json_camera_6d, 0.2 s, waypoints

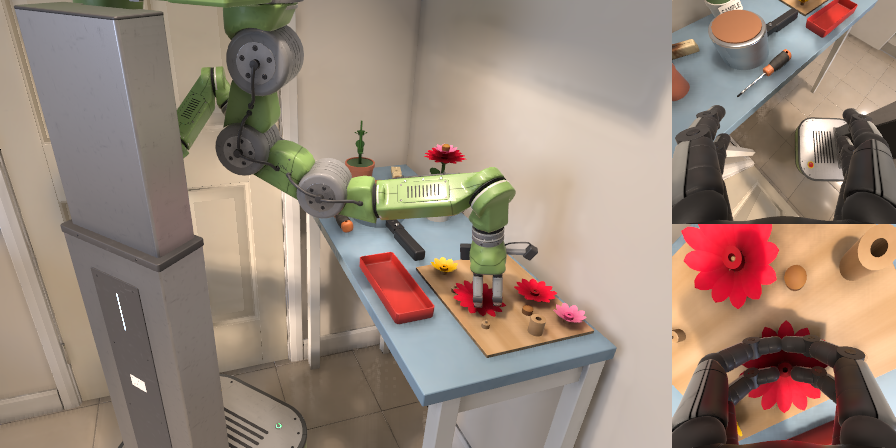R 317 157 1031, 15 85 50, -26 52 -81, 0, tips 18 -8 131, 18 4 131, -18 15 130, -18 -13 130. L -187 -179 1349, 57 82 4, -50 39 -77, 126, tips 18 74 147, 18 -74 147, -18 -74 147, -18 74 147. Base. Camera 644, 2 -88 -48
{"right": {"position": [0.317, 0.157, 1.031], "rotation": [0.954, 0.006, -0.301, -0.260, 0.519, -0.814], "gripper": 0.000, "thumb": [0.018, -0.008, 0.131], "index": [0.018, 0.004, 0.131], "middle": [-0.018, 0.015, 0.130], "ring": [-0.018, -0.013, 0.130]}, "left": {"position": [-0.187, -0.179, 1.349], "rotation": [0.647, -0.422, -0.635, -0.504, 0.388, -0.772], "gripper": 0.126, "thumb": [0.018, 0.074, 0.147], "index": [0.018, -0.074, 0.147], "middle": [-0.018, -0.074, 0.147], "ring": [-0.018, 0.074, 0.147]}, "base": [0.000, 0.000, 0.000]}

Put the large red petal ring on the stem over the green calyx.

{"right": {"position": [0.318, 0.150, 1.028], "rotation": [0.954, 0.006, -0.301, -0.260, 0.519, -0.814], "gripper": 0.000, "thumb": [0.018, -0.006, 0.130], "index": [0.018, 0.000, 0.129], "middle": [-0.018, 0.012, 0.129], "ring": [-0.018, -0.010, 0.129]}, "left": {"position": [-0.187, -0.179, 1.349], "rotation": [0.647, -0.422, -0.635, -0.504, 0.388, -0.772], "gripper": 0.126, "thumb": [0.018, 0.074, 0.147], "index": [0.018, -0.074, 0.147], "middle": [-0.018, -0.074, 0.147], "ring": [-0.018, 0.074, 0.147]}, "base": [0.000, 0.000, 0.000]}
